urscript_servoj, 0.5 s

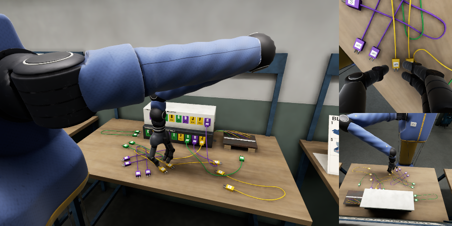R joints 100 49 -125 129 -66 -13 -159, 540 -282 65, 1 -4 -100, 82 -57 3, 33, tips 0 -28 177, 15 27 178, -15 27 178. Torso joints 815. Base. Camera -222 -562 667, 88 27 -38, 29 -96 -2
servoj([1.7425, 0.8550, -2.1892, 2.2537, -1.1534, -0.2280, -2.7771])
rq_move(200)
set_thumb([0.000, -0.028, 0.177])
set_index([0.015, 0.027, 0.178])
set_middle([-0.015, 0.027, 0.178])
set_torso([0.815])
set_base([0.000, 0.000, 0.0000])

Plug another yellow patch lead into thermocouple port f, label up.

servoj([1.7054, 0.7882, -2.1701, 2.2011, -1.1406, -0.2266, -2.7569])
set_thumb([0.000, -0.029, 0.176])
set_index([0.015, 0.028, 0.178])
set_base([0.000, 0.000, 0.0004])
